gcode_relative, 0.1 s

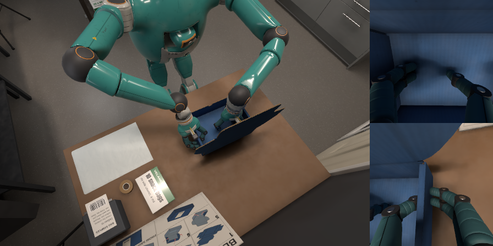R 592 -132 39, 47 16 -87, 8 -99 -14, 4, tips 0 -17 143, 12 3 143, -12 4 143. L 565 33 20, 5 1 -100, -4 -100 -1, 59, tips 0 39 145, 12 -38 146, -12 -38 146. Base. Camera 782 -291 808, -36 18 -92, 42 91 1

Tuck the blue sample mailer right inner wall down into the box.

T1 G91 G1 X0.0 Y0.0 Z0.0 A1.9 B0.2 C1.0 S0.6
T1 M100 (thumb) 0.0 1.9 -1.4
T1 M100 (index) 0.0 -1.0 -0.3
T1 M100 (middle) 0.0 -1.4 -0.4
T2 G91 G1 X0.0 Y0.0 Z0.0 A0.0 B0.0 C0.0 S65.8
